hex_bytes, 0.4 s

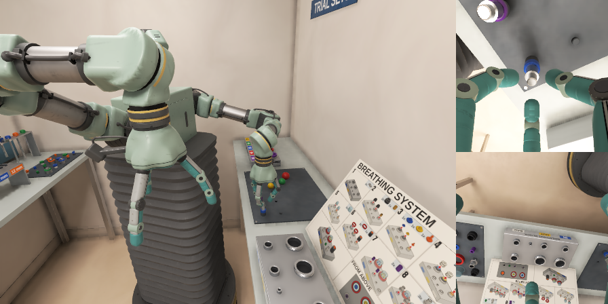R -124 247 353, 0 100 0, 31 0 95, 142, tips 0 -82 147, 71 41 147, -71 41 147. L 104 511 741, 0 100 0, 100 0 6, 33, tips 0 25 146, 21 -12 146, -22 -13 146. Base. Camera 583, -2 39 92, 100 5 0

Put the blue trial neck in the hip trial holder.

8008008008008008000008008008008008008008008008008027F9980800800800C50800800800800800800800800800800800800
